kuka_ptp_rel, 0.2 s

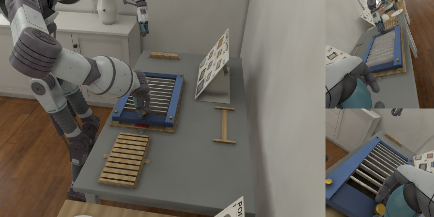R joints 103 60 -129 114 113 -29 -61, 481 -212 878, 1 -1 -100, 2 100 -1, 30, tips 21 33 153, 30 83 155, 6 83 154. L joints 110 108 -120 128 105 -50 -54, 344 432 992, 1 0 -100, -46 89 0, 11, tips 24 -36 133, 26 -81 135, 9 -54 92. Torso joints 555. Base. Camera 767 -1325 1736, -13 80 -59, 99 17 0

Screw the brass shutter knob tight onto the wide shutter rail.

R: PTP_REL {A1 -2.79, A2 -1.75, A3 4.61, A4 -3.27, A5 4.95, A6 -10.50, A7 -15.36}
R: GRIP(30.4)
L: PTP_REL {A1 0.01, A2 0.17, A3 0.12, A4 0.19, A5 -0.09, A6 -0.05, A7 0.06}
L: GRIP(11.0)
